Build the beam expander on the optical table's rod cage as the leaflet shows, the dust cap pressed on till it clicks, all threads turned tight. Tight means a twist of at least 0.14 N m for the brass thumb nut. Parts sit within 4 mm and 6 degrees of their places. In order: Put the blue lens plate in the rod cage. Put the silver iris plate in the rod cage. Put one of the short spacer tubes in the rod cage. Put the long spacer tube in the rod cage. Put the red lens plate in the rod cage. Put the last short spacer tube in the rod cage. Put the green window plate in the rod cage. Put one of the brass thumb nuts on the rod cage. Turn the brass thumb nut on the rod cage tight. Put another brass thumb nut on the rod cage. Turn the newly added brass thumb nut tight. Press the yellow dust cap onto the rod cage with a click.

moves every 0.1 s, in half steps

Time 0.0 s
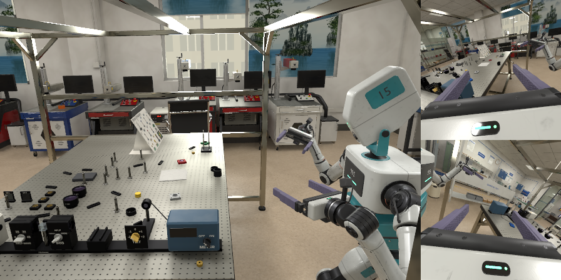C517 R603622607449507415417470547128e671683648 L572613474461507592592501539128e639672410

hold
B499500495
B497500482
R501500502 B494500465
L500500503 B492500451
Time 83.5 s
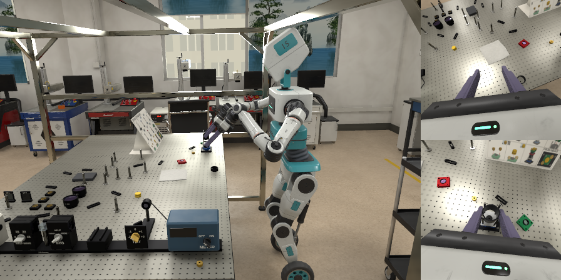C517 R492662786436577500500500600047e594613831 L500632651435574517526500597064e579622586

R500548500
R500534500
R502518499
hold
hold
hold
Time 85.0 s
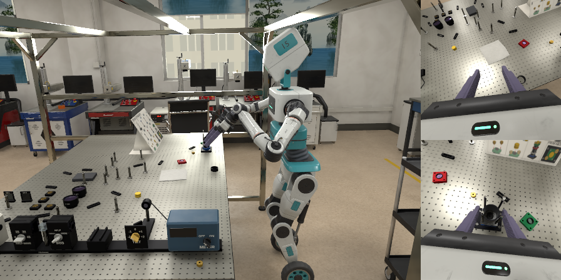C517 R492668786435576500500500600065e595616831 L500632651435574517526500597064e579622586

R520466499
R531446500
R543428500
R550416500
R547412497502500499511
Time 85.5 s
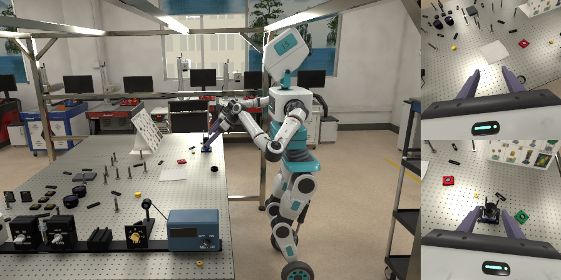C517 R501651786435576500500500600065e601607836 L500632651435574518526500597064e579622586

R521414487500498500500
R491426474500494500500e468496493
R457456450498492501500e431522472
R435486430500492503500e411542455
R424498420500490503500e407540443
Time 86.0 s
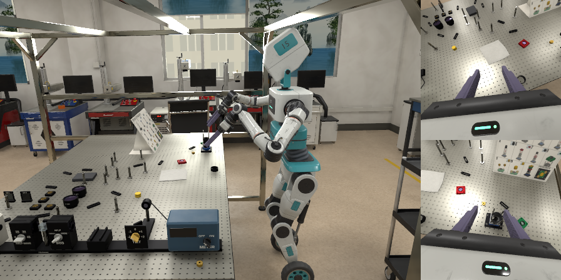C517 R496636775434575497495500600076e588609830 L500632651435574517526500597064e579622586

R424500420498490504500
R427500421500490506500
R425500419500490506500
R425508419500490506500
R428518422500490506500
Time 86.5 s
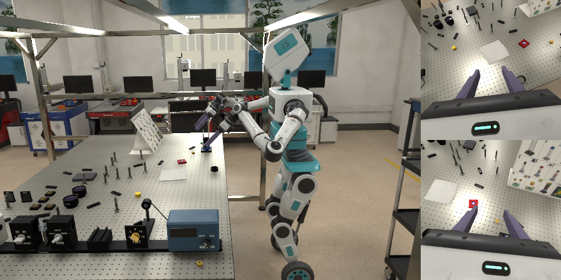C517 R476637752433573490485500599076e567615812 L500632651435574517526500597064e579622586

R433536428500490506500
R437554436500492506500
R443570443498492504500
R451582449498492504500
R457588453498492504500
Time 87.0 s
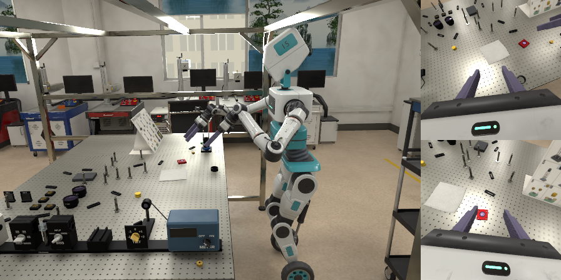C517 R460652734432571484477500597076e559621795 L500632651435574517526500597064e579622586

R459588456498494504500
R466584463498494504500
R475576474
R485562486500498503500
R495546497
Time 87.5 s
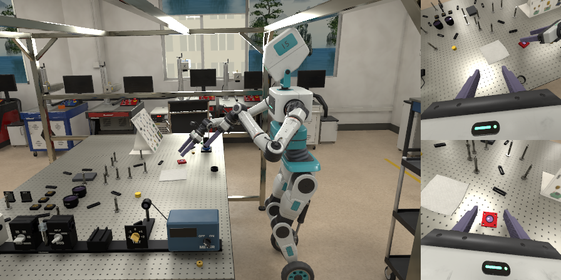C517 R451673725431570480473500596076e557627784 L500632651435574517526500597064e579622586

R498526501
hold
hold
hold
hold
R500518503500498500500
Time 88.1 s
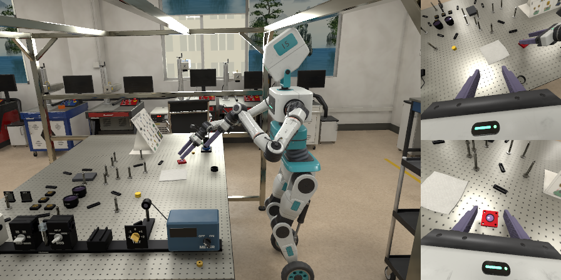C517 R451676725431569480473500596076e558628783 L500632651435574517526500597064e579622586

R501536502
R500542500
R500536500
R500522500
hold
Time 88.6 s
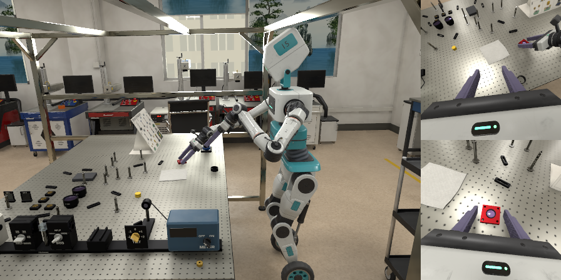C517 R451685725431569480472500596076e559631781 L500632651435574517526500597064e579622586

hold
R500500500500500500460
R500500500500500500460
R500500500500500500460
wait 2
R500500500500500500460
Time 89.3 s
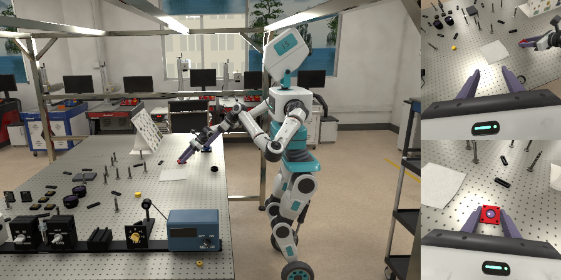C517 R451685725431569480472500596053e559631781 L500632651435574517526500597064e579622586

R500500500500500500490
R500500500500500500490
R500500500500500500490
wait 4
R500480500
R501456502
R506432510
R515418521500502500500
R525412539500506500500
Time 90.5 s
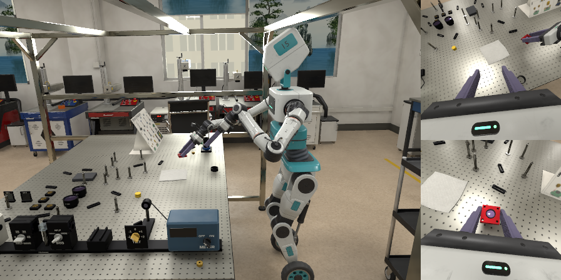C517 R453672727430569480472500596053e559627787 L500632651435574518526500597064e579622586

R536414554499508498500
R541418560499510498500
R541418563500510500500e518468561
R542418564500510500500
R543420566500510500500
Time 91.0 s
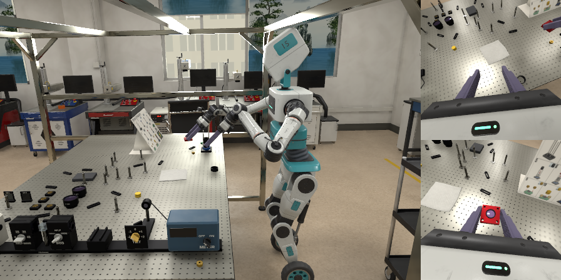C517 R464649744429569486481500598053e564620804 L500632651435574518526500597064e579621586

R550432571502510499500
R554444578500510497500
R557462585499512498500
R560484591500514500500
R562502594500514500500
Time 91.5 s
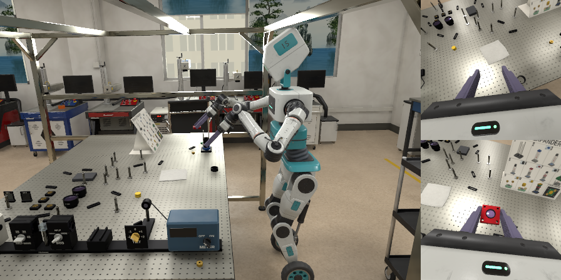C517 R478636766428569494492500600053e576614821 L500632651435574518526500597064e579621586

R562514591500512500500
R556522581500512500500
R546526566502510499500
R528530542
R510532518
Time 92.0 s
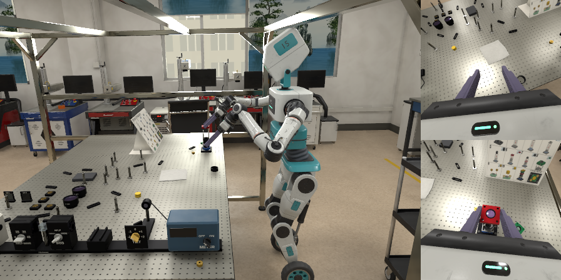C517 R491642785428569501500500600053e596609834 L500632651435574518526500597064e579621586

R501522504
R500508500500502500500
hold
hold
hold
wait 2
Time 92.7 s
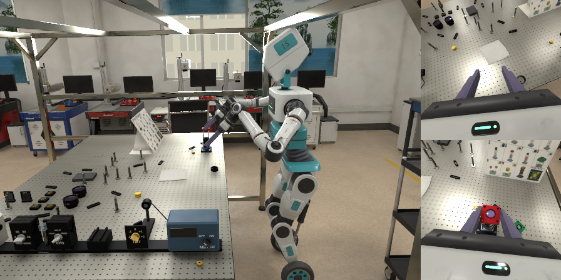C517 R492645786428569501501500600053e597609834 L500632651435574517526500597064e579621586

R500504500
R498510501
R498514501
R500512500
hold
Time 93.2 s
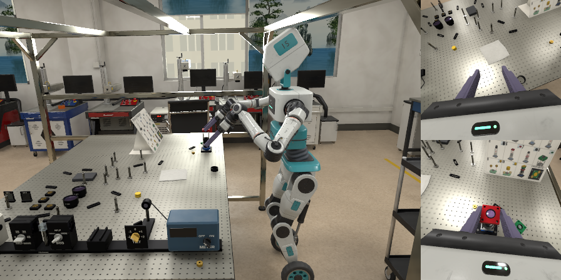C517 R492647786428569501501500600053e597610834 L500632651435574517526500597064e579621586

R500504500
hold
hold
R500508500
R500516500
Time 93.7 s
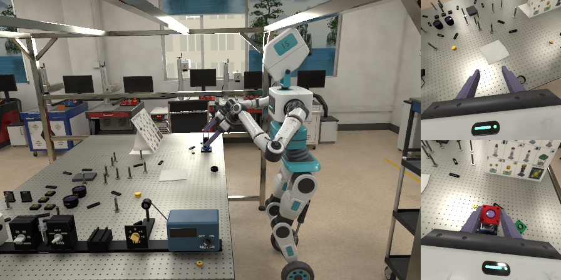C517 R492649786428569501501500600053e597610833 L500632651435574517526500597064e579621586

R500514500
R502508499
hold
R501502502
R498502501
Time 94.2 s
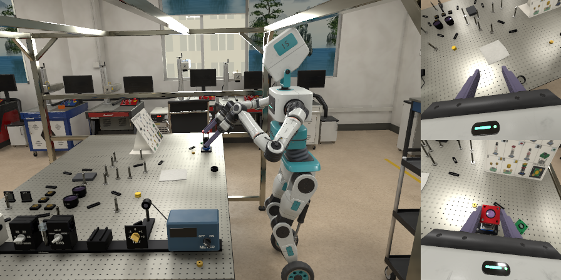C517 R492651786428569501501500600053e598611833 L500632651435574517526500597064e579621586

hold
hold
R500500500
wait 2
R500510500
R500520500
R500524500
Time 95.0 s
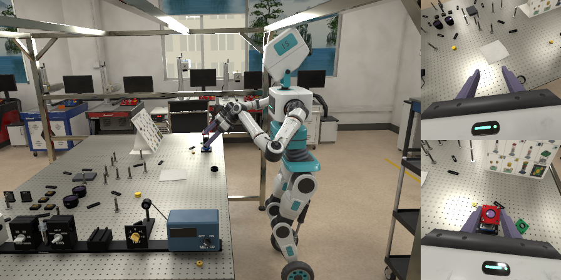C517 R492654786428569501501500600053e598612833 L500632651435574517526500597064e579621586

R502522499
R500520500
R500522500
R500522500
R500518500e501500502
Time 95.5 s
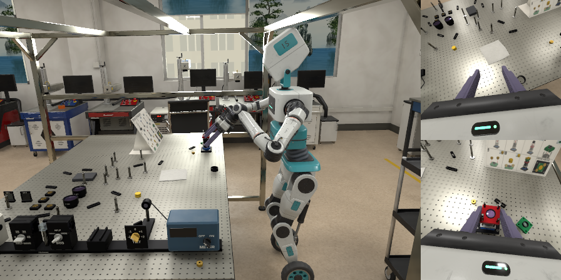C517 R492660786428569501501500600053e599614833 L500632651435574517526500597064e579621586

R500512500
hold
hold
R500500500
R500500500500500500519
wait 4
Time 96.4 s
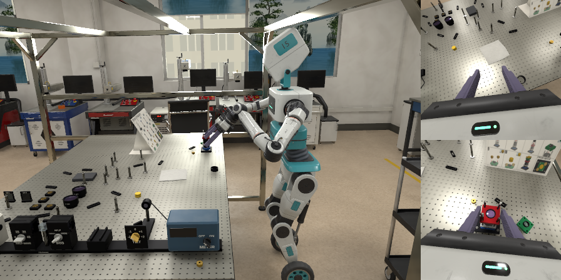C517 R492661786428569501501500600070e598614833 L500632651435574517526500597064e579622586

hold
hold
hold
R510484499
R521466500
R534444500
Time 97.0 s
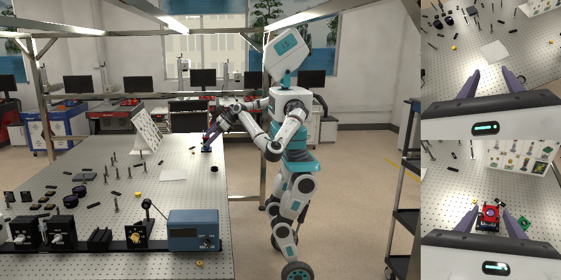C517 R495656786428569501501500600072e600611834 L500632651435574517526500597064e579622586

R541426499500498500497
R536418490499494498500
R525422476500490497500
R513452441500484497500
R505484404500478497500
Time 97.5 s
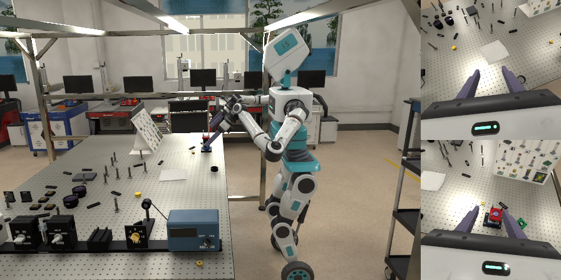C517 R502638776429570494491500600069e601604836 L500632651435574517526500597064e579622586

R502500388502474496500e432542466
R500500387503472497500e428532462
R502500388502474499500e431534456
R503502387500474497500e430532449
R503502387500474497500
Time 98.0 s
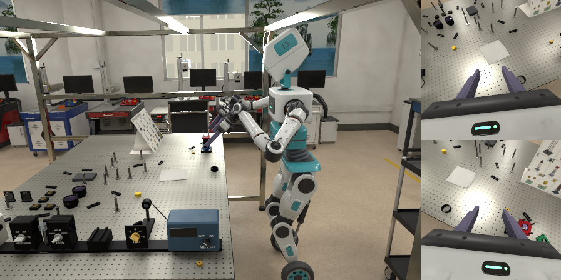C517 R503638745435572478466499594069e582614824 L500632651435574517526500597064e579622586

R503502390500474497500
R503506390502472496500
R504516391502472496500
R504530394500474497500
R504544400500476497500
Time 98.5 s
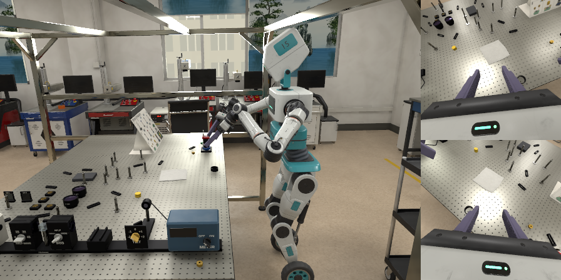C517 R505643715445575463444499583069e566620807 L500632651435574517526500597064e579622586

R506558408500478497500
R504568415499478498500
R503576421499478498500
R504578425500480497500
R505574438502484499500
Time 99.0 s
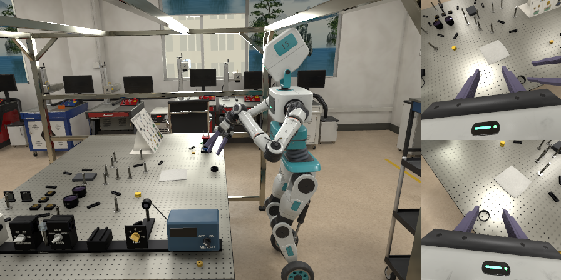C517 R506663692455577454428500570069e562629792 L500632651435574517526500597064e579622586

R504570452500486500500
R502556472
R501542492
R500522500
R498508501
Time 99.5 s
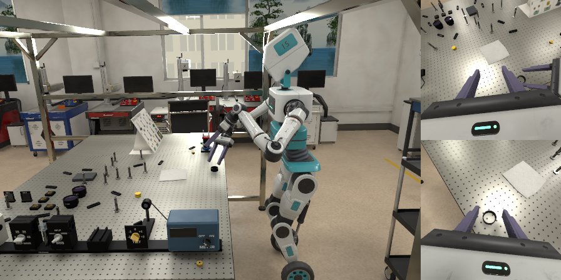C517 R507674687457577452425500566069e564634788 L500632651435574517526500597064e579622586

hold
R500500500
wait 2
R500514500
R502528499
R503534500
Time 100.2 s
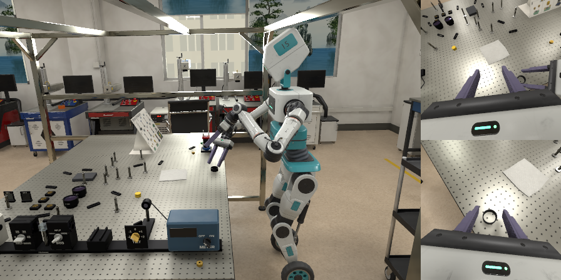C517 R507678686457576452425500566069e565635788 L500632651435574517526500597064e579622586

R501534502
R500532500
R500526500
R501516502
hold
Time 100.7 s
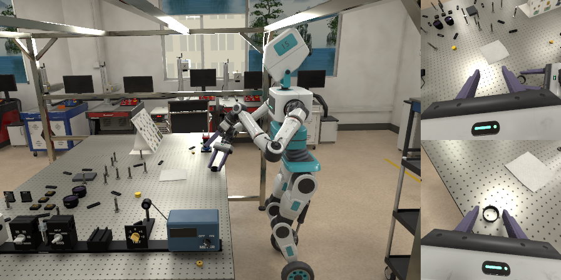C517 R507685687457576452425500566069e567638787 L500632651435574517526500597064e579622586

hold
R499500498500498500474
hold
R500498500500500500500
Re497494503
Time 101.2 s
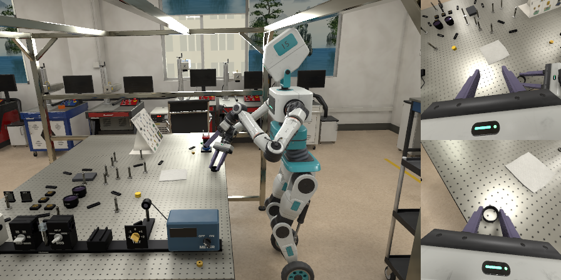C517 R507685687457576452425500566047e567638787 L500632651435574517526500597064e579622586

hold
hold
hold
hold
R500482500
R500460503
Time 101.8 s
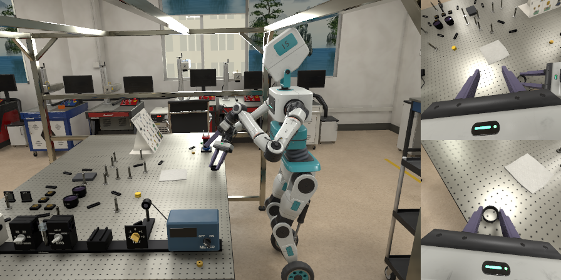C517 R507682687457576452425500566047e566636788 L500632651435574517526500597064e579622586

R498438513500502500500
R495424528500506500500
R493422551500514500500
R489424570500520500500
R487430583502522499500
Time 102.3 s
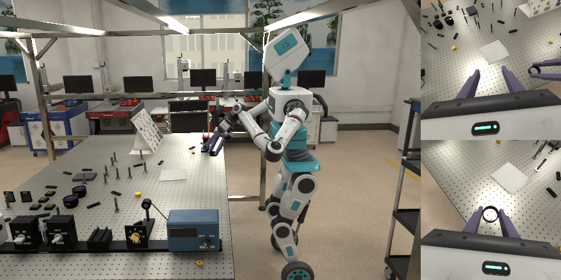C517 R505662700452576457433500574047e564630795 L500632651435574518526500597064e579622586

R485432587502522499500
R486432585500522500500
R486432585500524500500
R486434588500524500500
R486436591500522500500e512458542
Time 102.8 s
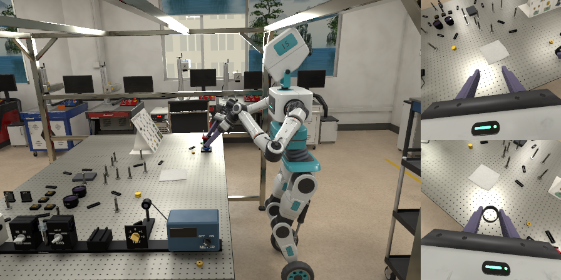C517 R501643724444576468451500587047e567621808 L500632651435574518526500597064e579622586

R485446597502524499500e519460547
R485458602502526499500
R485474605500526500500
R485488608500526500500
R484500611500528500500
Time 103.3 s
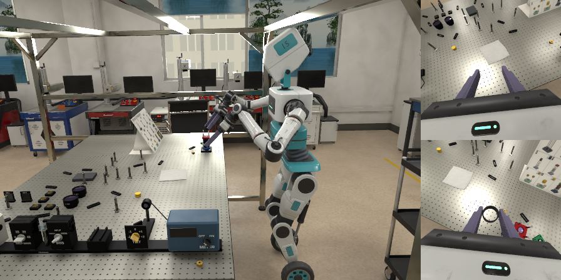C517 R496635753438576483473500596047e576612821 L500632651435574518526500597064e579622586

R486510612500528500500
R486514612500526500500
R487514608501526502500
R488518597503524500500
R490522580502520499500
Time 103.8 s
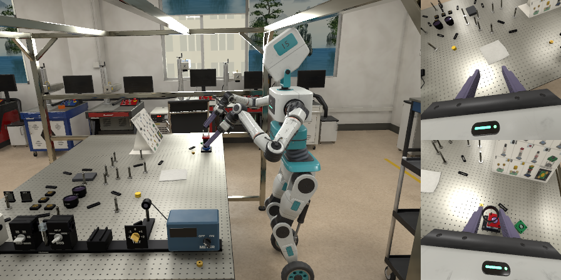C517 R492639782436577498497500600047e589609830 L500632651435574518526500597064e579622586

R493528548500512500500
R497530518
R501520504
hold
R500500500
hold
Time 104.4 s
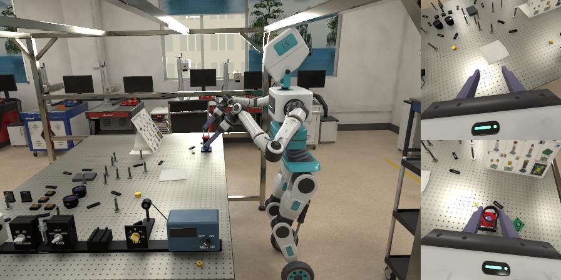C517 R492644786435576500500500600047e592609832 L500632651435574517526500597064e579622586

hold
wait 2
R500508497
R500514497
R499514498
R500512500
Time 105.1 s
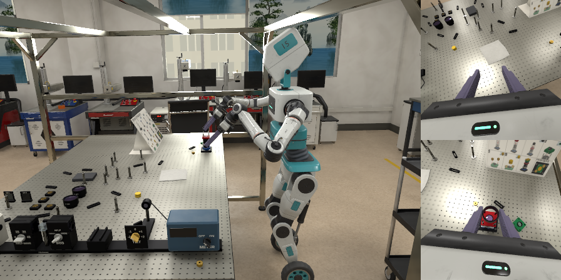C517 R491647786435576500500500600047e592610832 L500632651435574517526500597064e579622586

hold
R500502500
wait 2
R500512500
R500526500
R500536500
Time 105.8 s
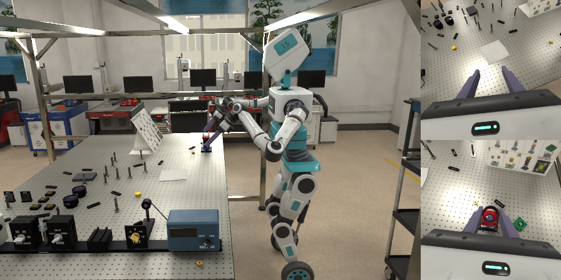C517 R492650786436576500500500600047e593611832 L500632651435574517526500597064e579622586

R500538500
R500534500
R500522500
R502512499
R500504500
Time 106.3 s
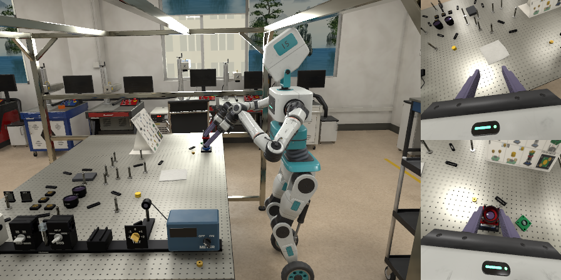C517 R492658786435576500500500600047e594613831 L500632651435574517526500597064e579622586

hold
hold
R500500500500500500518
hold
hold
hold
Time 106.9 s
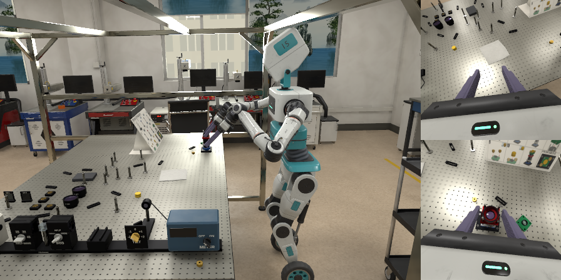C517 R492658786436576500500500600065e594613831 L500632651435574517526500597064e579622586

hold
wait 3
R508484501
R518466500
R530446501e514466517
R535436507500498500511
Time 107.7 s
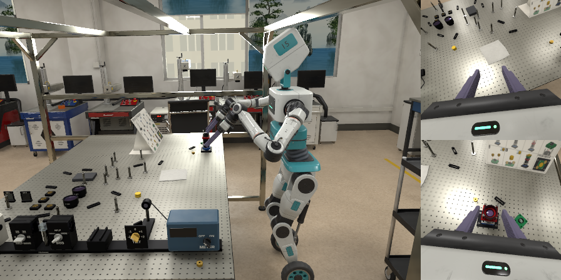C517 R496649786435576500500500600065e596609834 L500632651435574517526500597064e579622586

R521440527500486500500
R501448544499474498500
R488454557499468498500
R482462562500464500500
R483480560500464500500
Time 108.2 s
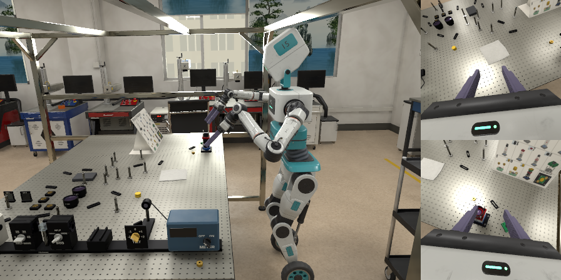C517 R495636800438576483474500596076e606598839 L500631651435574518526500597064e579622586

R484500556500466500500
R486532554501466502500
R486560551501466502500
R488580550500468500500
R489590546500470500500
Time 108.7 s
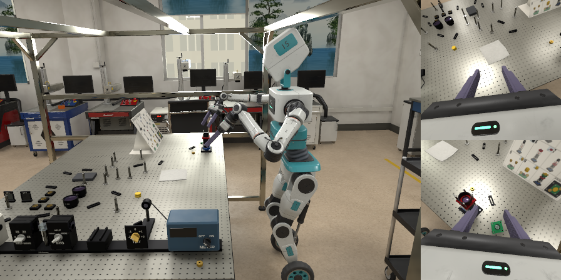C517 R491650814447576463445501583076e603602838 L500632651435574517526500597064e579622586

R489592546503470500500
R491592545503470500500
R493584538503474500500
R493574529503480500500
R496558517503490500500
